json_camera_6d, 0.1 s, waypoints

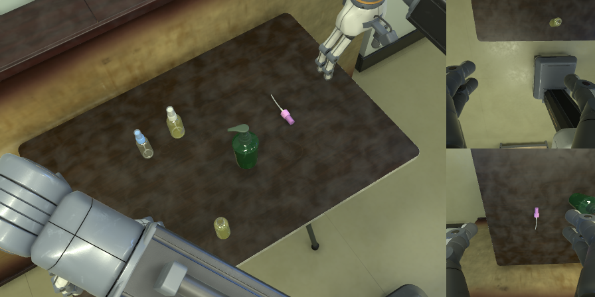R 251 -183 842, 8 47 88, -86 47 -17, 108, tips 0 -63 146, 12 62 147, -12 62 147. L -143 145 568, 9 40 91, 89 -45 11, 109, tips 0 64 146, 12 -62 147, -12 -62 147. Camera 983, -9 -48 -87
{"right": {"position": [0.251, -0.183, 0.842], "rotation": [0.498, 0.745, -0.444, -0.863, 0.475, -0.171], "gripper": 0.108, "thumb": [0.000, -0.063, 0.146], "index": [0.012, 0.062, 0.147], "middle": [-0.012, 0.062, 0.147]}, "left": {"position": [-0.143, 0.145, 0.568], "rotation": [-0.455, -0.795, 0.401, 0.885, -0.452, 0.109], "gripper": 0.109, "thumb": [0.000, 0.064, 0.146], "index": [0.012, -0.062, 0.147], "middle": [-0.012, -0.062, 0.147]}}

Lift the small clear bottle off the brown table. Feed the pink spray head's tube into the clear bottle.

{"right": {"position": [0.247, -0.182, 0.850], "rotation": [0.497, 0.738, -0.457, -0.863, 0.474, -0.173], "gripper": 0.099, "thumb": [0.000, -0.059, 0.145], "index": [0.012, 0.055, 0.146], "middle": [-0.012, 0.055, 0.146]}, "left": {"position": [-0.139, 0.147, 0.582], "rotation": [-0.416, -0.841, 0.345, 0.903, -0.427, 0.047], "gripper": 0.099, "thumb": [0.000, 0.059, 0.146], "index": [0.012, -0.055, 0.147], "middle": [-0.012, -0.055, 0.147]}}
